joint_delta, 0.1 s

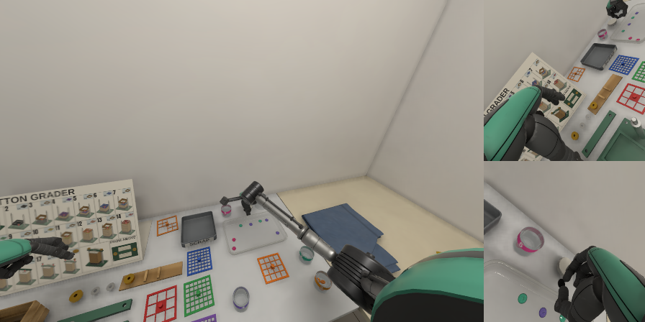R joints 32 27 -28 82 10 -69 32, 589 -274 58, -2 -13 -99, 98 -18 0, 2, tips 17 34 106, 18 58 107, 6 44 67, -10 41 60, -21 40 54. L joints 114 92 -113 131 81 -53 12, 403 269 251, 1 0 -100, -87 49 -1, 96, tips 15 12 123, 24 -105 124, 6 -106 125, -10 -40 66, -22 -39 60. Torso joints 333. Base. Camera 105 -36 617, 80 -35 -48, -39 -92 2

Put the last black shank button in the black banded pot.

R553518526401555552423498t500502499i500498499m500500500r500500500l500500500 Lt500500500i499500500r500500500l501500500 B500500500
